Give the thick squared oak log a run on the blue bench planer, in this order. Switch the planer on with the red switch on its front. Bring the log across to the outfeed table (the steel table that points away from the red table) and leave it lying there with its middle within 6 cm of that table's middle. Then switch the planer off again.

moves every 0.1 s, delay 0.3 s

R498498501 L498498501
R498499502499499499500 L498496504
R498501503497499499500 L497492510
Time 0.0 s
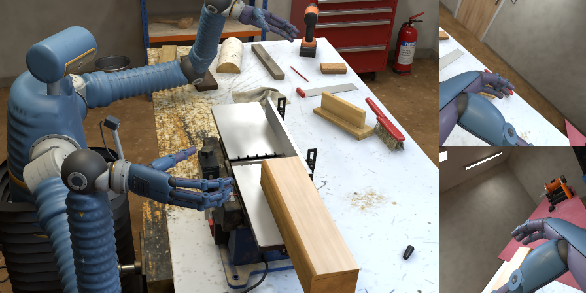C533 R496650457586510550551498414116t515473639i523611642m506611642r489611637e434767440 L549654648559522422429467437116t515527639i523389642m506389642r489389637e472732744

R497504504493498498500 L496486519
R496508506489496497500 L494479528
R496512507486494496500 L493474533
R495513508484494495500 L493472534
R495514509483494495500 L494476529e492489512
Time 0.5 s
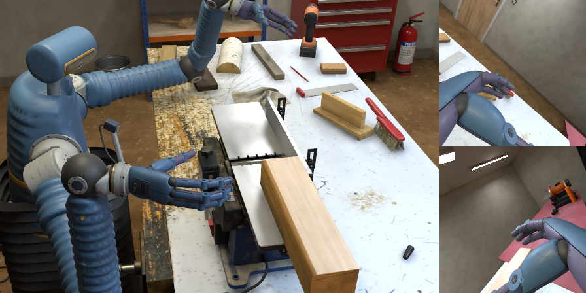C533 R495652458585512552553490416116t515473639i523611642m506611642r489611637e434769441 L549651654559522422429467437116t515527639i523389642m506389642r489389637e471730746

R495514509483493495500 L495484520
R495514508483493495500 L497491511
R495515508483493495500 L498495505
R495514509483493495500
R495514510483493495500
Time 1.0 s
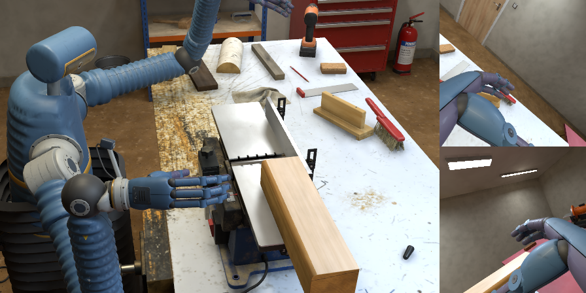C533 R493661463580522556560461430116t515473639i523611642m506611642r489611637e436781447 L546640668558522422429467438116t515527639i523389642m506389642r489388637e467724752

R495513510483494495500
R495514509483494495500
R495514509483493495500
R495514509484493495500
R495514509484493495500
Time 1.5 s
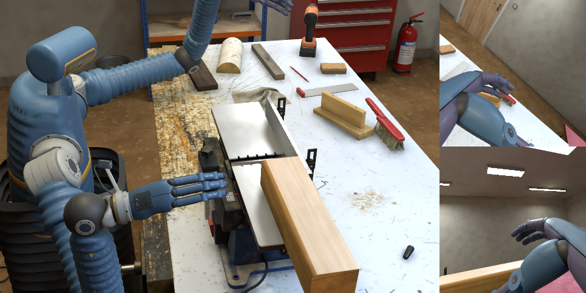C533 R491670467576533556562437454116t515473639i523611642m506611642r489612637e436790453 L546639668559522422429467437116t515527639i523389642m506389642r489388637e467724752

R495514510483493495500
R496515510483492495500
R496515510484492496500
R496516510484492496500
R496516510484492495500
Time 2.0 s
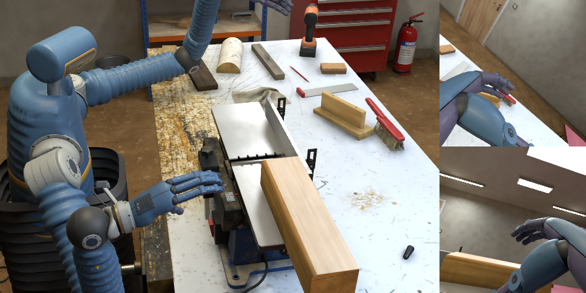C533 R489680472572543554559421484116t515473639i523611642m506611642r489612637e435796457 L546639668559522422429467437116t515527639i523389642m506389642r489388637e467724752

R496516510484491495500
R496516510484491496500
R497517510484491496500e501507508
R497518510484490496500e502507508
R497517511485490496500
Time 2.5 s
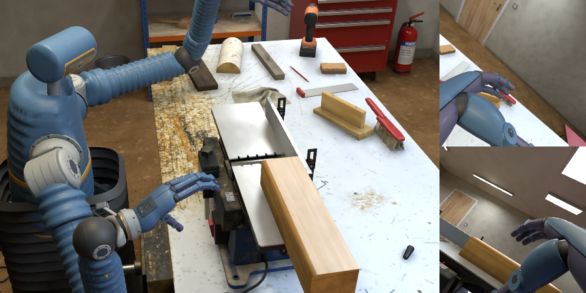C533 R487690476569553550551416518116t515473639i523611642m506611642r489612637e435801460 L546639668559522422429467437116t515527639i523389642m506389642r489388637e467724752

R497518511485490496500
R498518511485490496500
R498518510485490496500
R498518510485489497500
R498519511485489497500e482503493
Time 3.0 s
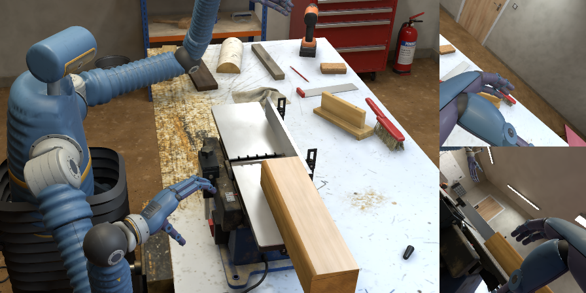C533 R486701481565561545539423550116t515473639i523611642m506611642r489612637e435804463 L546640668559522422429467437116t515527639i523389642m506389642r489388637e467724752

R498519511485489497500e475503489
R498519511485488497500e478502490
R499520511486488497500e475499488
R500521511486488498500e472497485
R499520511486488498500e469493482
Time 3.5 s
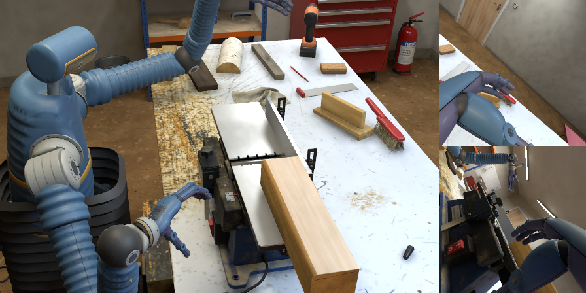C533 R486712486561569540523437574116t515473639i523611642m506611642r489612637e428806462 L546640668559522422429467437116t515527639i523389642m506389642r489388637e467724752

R499520511486488498500e472491483
R500521511486487498500e471489482
R501521511486487498500e479489486
R500521511487487499500e481487486
R500521512487487499500e479484483
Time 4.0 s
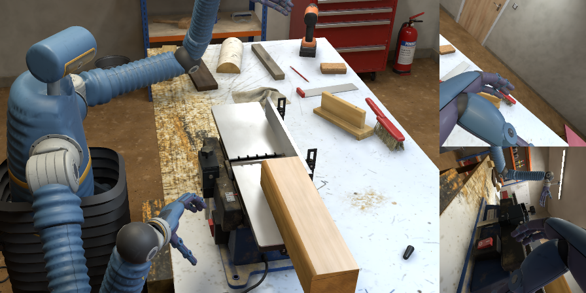C533 R486726492555576533499461592116t515473639i523611642m506611642r489612637e414803454 L546639668559522422429467437116t515527639i523389642m506389642r489388637e467724752

R500520511487488499500e480482482
R500518510488489498500e482480483
R500514508491491499500e486483486
R499509506494494499500
R499503503496497499500
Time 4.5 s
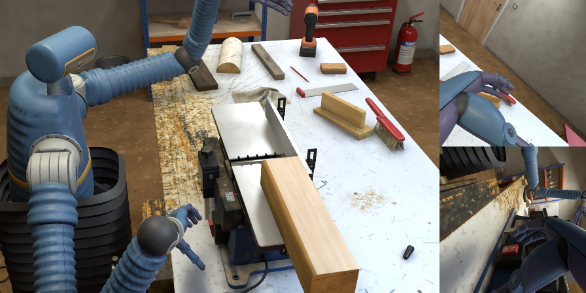C533 R486738497550582526476485596116t515473639i523611642m506611642r489612637e402795445 L546640668559522422429467437116t515527639i523389642m506389642r489388637e467724752

hold
R499498501
hold
hold
hold
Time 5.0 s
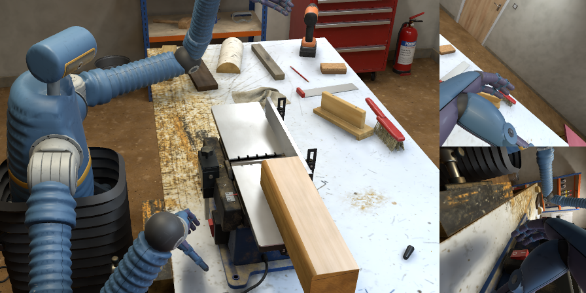C533 R486742499550584523468493595116t515473639i523611642m506611642r489612637e399791441 L546639668559522422429467437116t515527639i523389642m506389642r489388637e467724752

hold
R498497502 L497497502
R498496502
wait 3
R503500501
R508502502
R511502502
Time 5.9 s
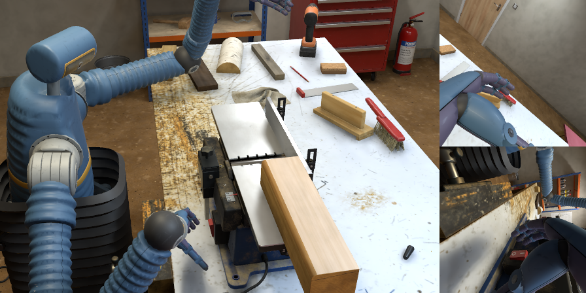C533 R486742499550584523468493595116t515473639i523611642m506611642r489612637e399790441 L546639668559522422429467437116t515527639i523389642m506389642r489388637e467723752

R511501502
R511499503 L498498502
R511498503
R509497503500500500500
R508498503 L499499501
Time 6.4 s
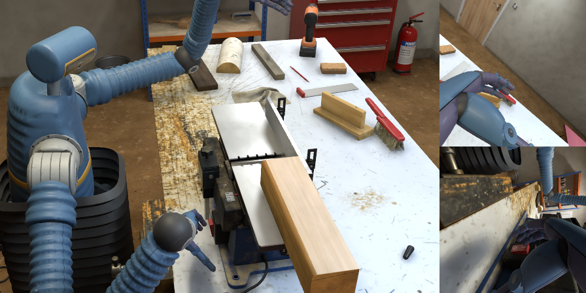C533 R491743499549584523468493595116t515473639i523611642m506611642r489612637e400789440 L546639668559522422429467437116t515527639i523389642m506389642r489388637e467723752

R506499502r496499501
Rr496499501
hold
Rr495498502
Rr494497502
